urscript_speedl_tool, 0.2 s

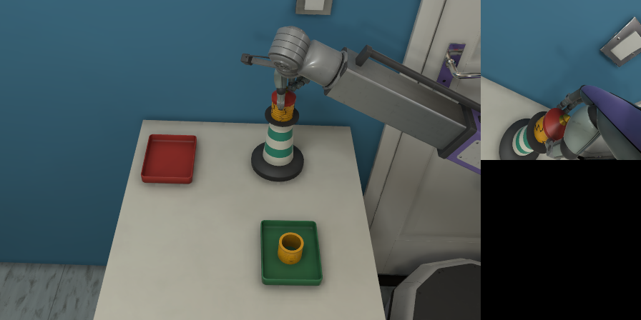R 116 741 945, -1 100 0, 26 0 97, 54, tips 14 12 122, 24 81 123, 6 80 123, -8 32 78, -18 32 70. Camera 970, 1 71 70, 100 -2 0

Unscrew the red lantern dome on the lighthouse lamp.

speedl(in_tool([0.005, -0.003, 0.000, 0.03, 0.00, -1.45]), a=5)
rq_move(153)
set_thumb([0.008, 0.076, -0.010])
set_index([-0.005, -0.033, 0.000])
set_middle([0.000, -0.041, -0.009])
set_ring([0.000, -0.004, -0.008])
set_little([0.005, 0.000, -0.003])
